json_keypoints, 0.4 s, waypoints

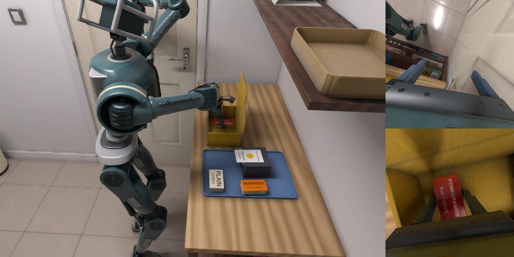R 476 142 888, 33 -4 -94, -13 -99 0, 68. L 58 589 1190, 0 0 -100, 0 100 0, 110. Base. Camera 204 -982 1750, 8 78 -62, 100 -9 2
{"right": {"points": [435.9, 146.5, 1001.2, 481.7, 185.6, 888.4, 470.5, 98.1, 888.1]}, "left": {"points": [57.6, 589.3, 1309.8, 57.6, 654.3, 1189.8, 57.6, 524.3, 1189.8]}, "base": [0.0, 0.0, 0.000]}

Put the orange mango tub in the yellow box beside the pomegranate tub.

{"right": {"points": [437.2, 146.2, 1025.0, 483.0, 185.5, 912.3, 471.8, 98.1, 911.7]}, "left": {"points": [57.6, 589.3, 1309.9, 57.6, 654.3, 1189.9, 57.6, 524.3, 1189.8]}, "base": [-0.2, -0.2, 0.000]}
